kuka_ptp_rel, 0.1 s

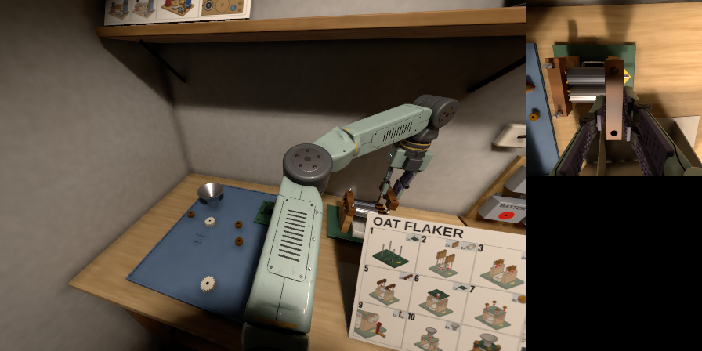R joints 8 111 87 61 73 103 -56, 695 -405 197, 0 -1 -100, -28 -96 0, 21. Torso joints 602. Base. Camera 245 1 551, 83 1 -56, 1 -100 0

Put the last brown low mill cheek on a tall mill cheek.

PTP_REL {A1 -0.05, A2 -0.17, A3 0.09, A4 0.16, A5 0.09, A6 -0.20, A7 -0.05}
GRIP(16.5)
